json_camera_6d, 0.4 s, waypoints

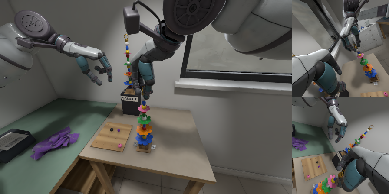R -8 -19 343, -1 84 54, -48 -48 74, 22, tips 21 37 153, 33 79 155, 9 80 155. L -185 -76 429, 28 80 53, -94 33 0, 13, tips 21 -34 153, 23 -82 155, 8 -54 93. Base. Head 10 30. Camera 1270, 0 -87 -50
{"right": {"position": [-0.008, -0.019, 0.343], "rotation": [-0.879, 0.248, -0.408, -0.477, -0.476, 0.738], "gripper": 0.022, "thumb": [0.021, 0.037, 0.153], "index": [0.033, 0.079, 0.155], "middle": [0.009, 0.080, 0.155]}, "left": {"position": [-0.185, -0.076, 0.429], "rotation": [0.178, 0.497, -0.849, -0.943, 0.333, -0.004], "gripper": 0.013, "thumb": [0.021, -0.034, 0.153], "index": [0.023, -0.082, 0.155], "middle": [0.008, -0.054, 0.093]}, "base": [0.000, 0.000, 0.000], "head": [0.171, 0.522]}

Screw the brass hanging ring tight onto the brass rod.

{"right": {"position": [-0.008, -0.020, 0.345], "rotation": [-0.383, 0.459, -0.802, -0.922, -0.238, 0.304], "gripper": 0.021, "thumb": [0.022, 0.037, 0.153], "index": [0.033, 0.079, 0.155], "middle": [0.009, 0.079, 0.154]}, "left": {"position": [-0.185, -0.076, 0.430], "rotation": [0.178, 0.496, -0.850, -0.943, 0.332, -0.004], "gripper": 0.014, "thumb": [0.021, -0.034, 0.153], "index": [0.023, -0.081, 0.155], "middle": [0.008, -0.054, 0.093]}, "base": [0.000, 0.000, 0.000], "head": [0.171, 0.522]}
